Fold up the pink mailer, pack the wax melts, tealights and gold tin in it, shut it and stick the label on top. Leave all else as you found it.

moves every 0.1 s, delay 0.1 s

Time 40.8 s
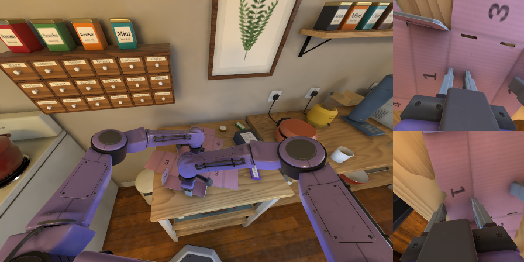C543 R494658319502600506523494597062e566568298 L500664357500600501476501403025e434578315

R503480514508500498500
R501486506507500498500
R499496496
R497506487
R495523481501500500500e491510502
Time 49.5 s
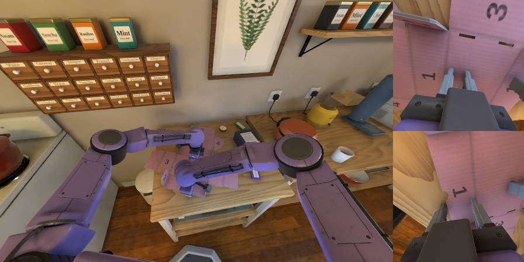C544 R493662319505598518523482596059e563567297 L500663357500600501476501403026e434578314

R503475514506500499500
R503477517510500498500
R503482517514500496497e494482496
R502493511515500496500
R501502505513500496482
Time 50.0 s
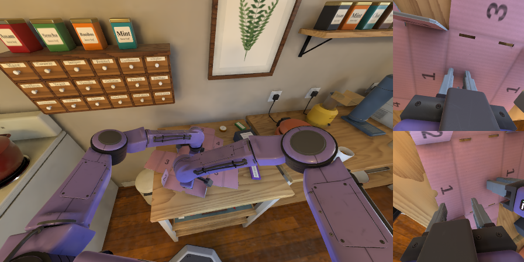C543 R495651325508594532522467592056e562557296 L500664357500600501476501403026e434578314

R500510498508500498500
R499511495
R499509495
hold
hold
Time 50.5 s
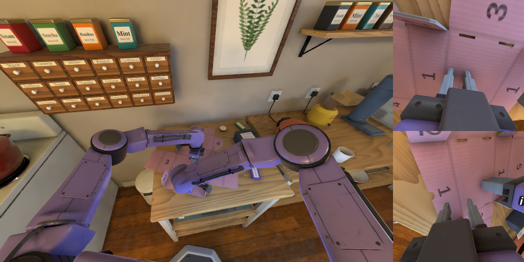C544 R495654324510590541521457588040e558557296 L500664357500600501476501403026e434578314

R500501501500500500474
hold
hold
hold
R501501502500500500486
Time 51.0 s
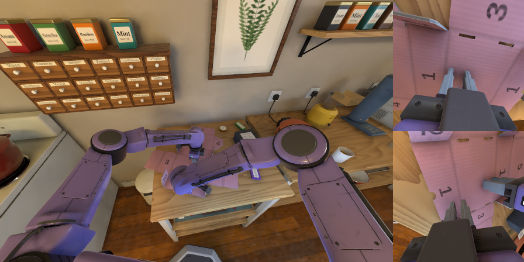C543 R495654324510590542521457588014e558557296 L500664357500600501476501403026e434578314

hold
hold
R500500501
hold
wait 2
R500501501499500500540
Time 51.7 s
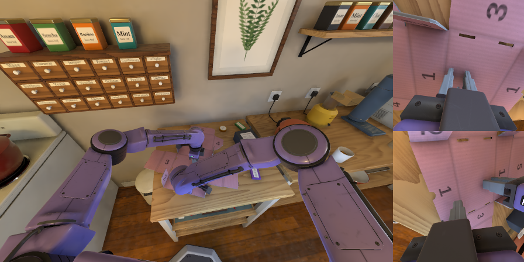C543 R495654324510590542521457588000e558557295 L500664357500600501476501403026e434578314

R500501501499500500540
R500501501499500500540
R500501502500500500517
hold
hold
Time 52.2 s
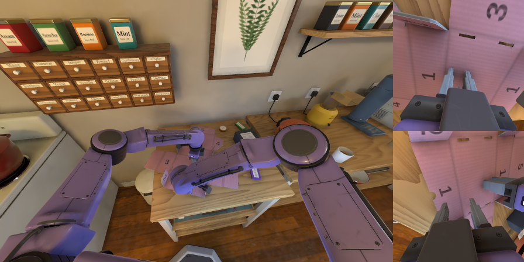C543 R495654324510590541521457588050e558557296 L500664357500600501476501403026e434578314

R500498500
R498485493498500500500
R496473485495500501500e509484496
R493477475485500504503e517494499
R493492471476500506507e522510503
R495502478478500505500
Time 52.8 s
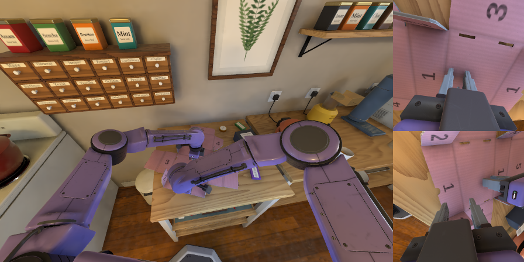C543 R493647318508594532522467592057e563555295 L500664357500600501476501403026e434578315

R497504490487500503503
R499502498
hold
hold
R501514505497500501500
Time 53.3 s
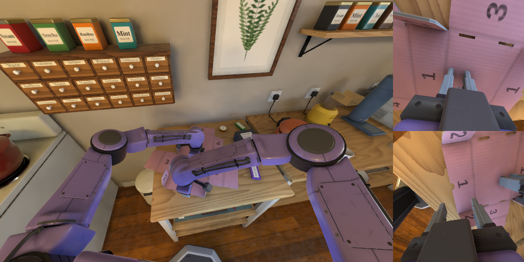C543 R492648313504598517523482596060e565557296 L500663357500600501476501403025e434578314

R502527509494500501500
R503538511491500502500e504532506
R503537511491500502500e504533505
R502531508e501529504
R501523504e498518502
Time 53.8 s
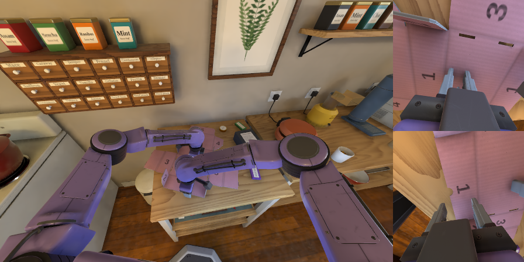C544 R493661316502600507524493597060e565569298 L500664357500600501476501403025e434578314

R500513501
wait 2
R500503501500500500500
hold
R501503503
R502502510
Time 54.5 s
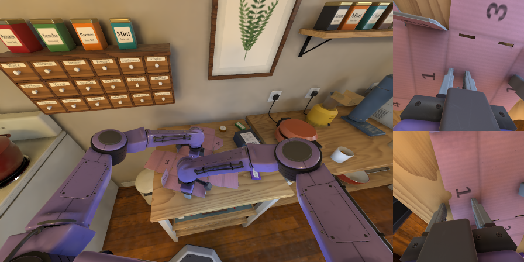C543 R493664317501600506523494597060e565571298 L499664357500600501476501403025e434578315

R504502517
R504501518
R503500512
R502497508
R502493508
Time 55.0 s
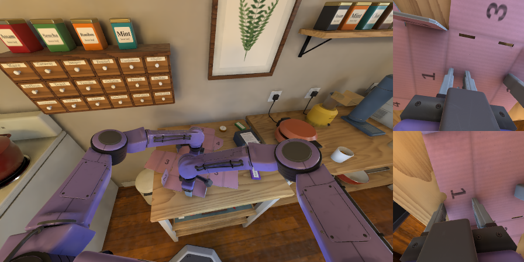C543 R494664320501600505523495597062e565571298 L500664357500600501476501403025e434578315

R502488509
R503483511
R503479514504500499500e503488499
R504478516506500498500
R504480516509500498500
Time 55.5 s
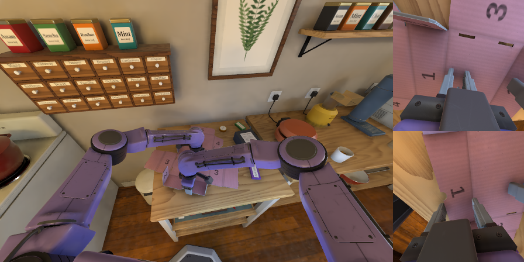C543 R494658321502600506523494597063e566567298 L500664357500600501476501403025e434578315

R503485513510501498500
R501495503
R498507493
R496523486e493507501
R496532485e491515502
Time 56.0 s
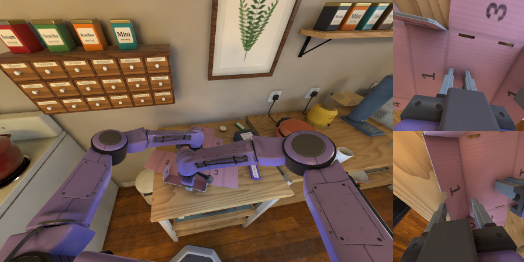C544 R494655321504599515524485596060e565564297 L500664357500600501476501403026e434578314

R499528494501500499500e493515502
R501513506502500499500e497507501
R503495512504500499500
R503485512505500499500
R503477512505500499500
